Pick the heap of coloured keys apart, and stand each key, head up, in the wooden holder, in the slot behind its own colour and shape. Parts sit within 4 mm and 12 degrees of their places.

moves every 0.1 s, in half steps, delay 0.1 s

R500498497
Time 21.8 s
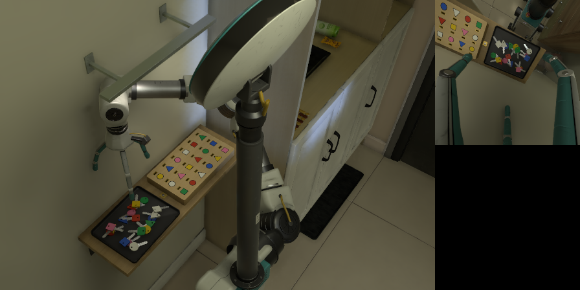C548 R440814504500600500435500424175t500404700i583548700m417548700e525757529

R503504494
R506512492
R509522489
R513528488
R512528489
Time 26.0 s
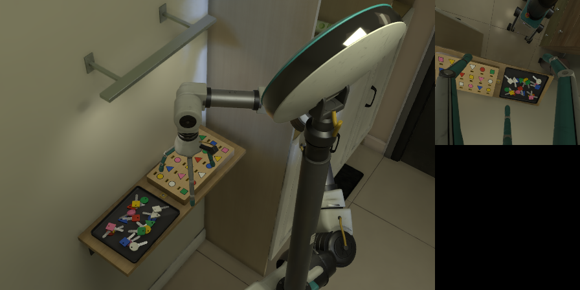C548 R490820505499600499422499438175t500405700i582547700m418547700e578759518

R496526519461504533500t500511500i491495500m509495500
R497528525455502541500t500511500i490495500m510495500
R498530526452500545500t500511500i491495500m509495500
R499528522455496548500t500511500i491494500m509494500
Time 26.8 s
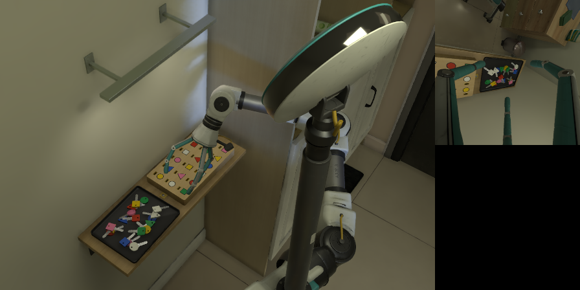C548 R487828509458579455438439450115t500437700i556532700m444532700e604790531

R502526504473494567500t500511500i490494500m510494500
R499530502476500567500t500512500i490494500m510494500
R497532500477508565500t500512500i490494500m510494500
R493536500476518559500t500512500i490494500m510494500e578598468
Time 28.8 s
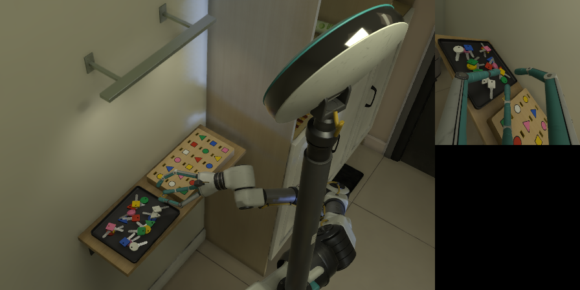C548 R466852514411545508504492600039t500474699i523512699m478513699e612858518

R474512498515468432500
R477506501524452433500
R477504501525438436500
R477504501522426439500
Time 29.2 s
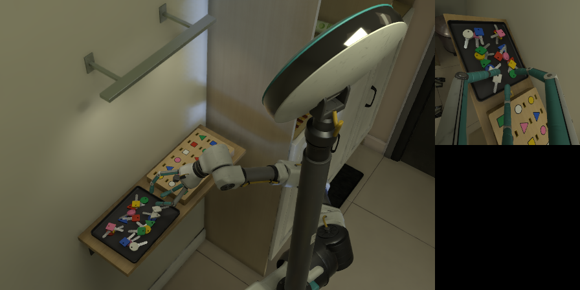C548 R463857514435576500485488598039t500474699i523512699m478513699e591842528

R474508498514418443500
R473514493508414449500
R475520487500412456500
R481520486496434468500
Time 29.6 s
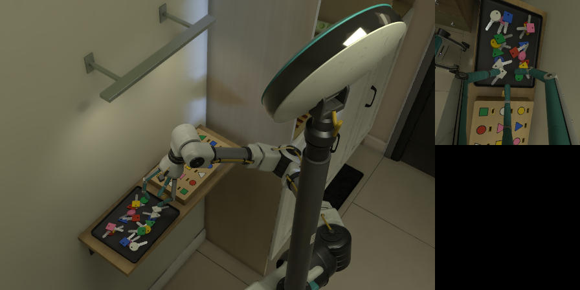C548 R461861513467593486440491580039t500474699i523512699m478513699e569827529

R490518490496460482500
R498512493
R502508497
hold
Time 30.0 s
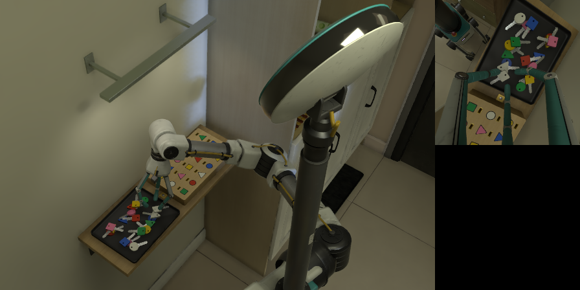C548 R459864511487596477419503558039t500474699i523512699m478513699e557822526

hold
hold
hold
hold
R501506498500498503500
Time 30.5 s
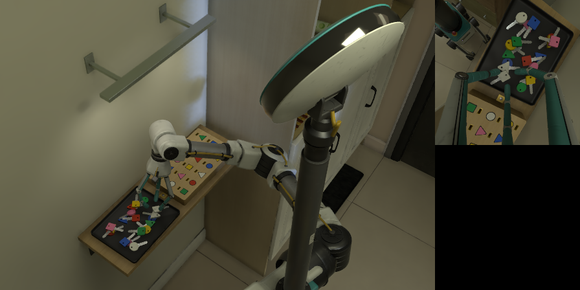C548 R460865511487596477418503558039t500474699i523512699m478513699e557823526

R504512498498498506500
R507518498
R504522498498498503500
R501524496
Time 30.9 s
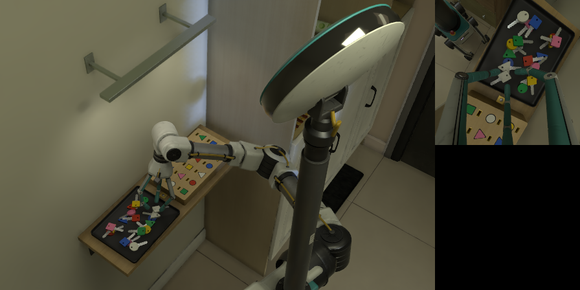C548 R460868511485596475418501557039t500474699i523512699m478513699e559826526

R499522494
R501516496
R501510496t500503500i498500500m502499500
R502504497t500508500i493497500m507496500
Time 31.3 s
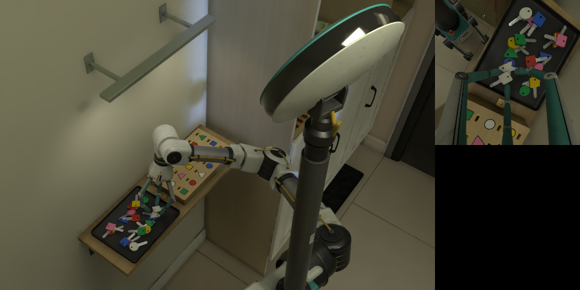C548 R460871511485596475417501556039t500474699i523512699m478513699e560827526

Rt500511500i490495500m509495500
Rt500501500i498499500m502499500
hold
hold
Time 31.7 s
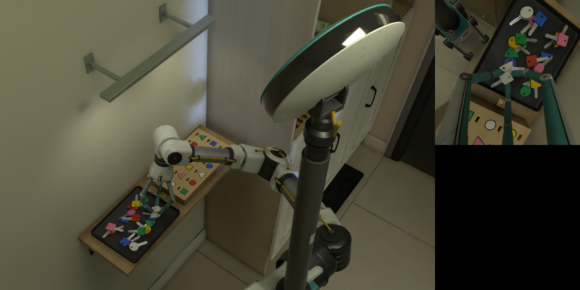C548 R461871511485596475417501556028t500479700i516510699m482512700e560828526

R500498497t500503499i499499500m502497499
R500494497
R500490497
R500482497
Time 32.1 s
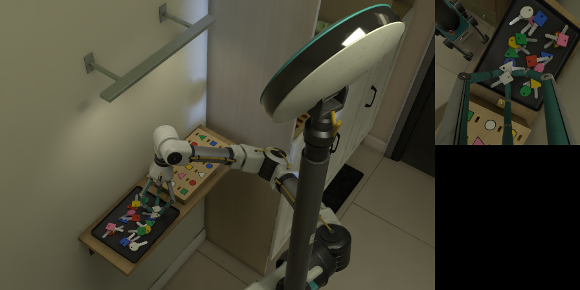C548 R461871511485596475417502556028t500479699i516509699m482511699e560828526

R501476498
R500470497
R500466497
R500468497
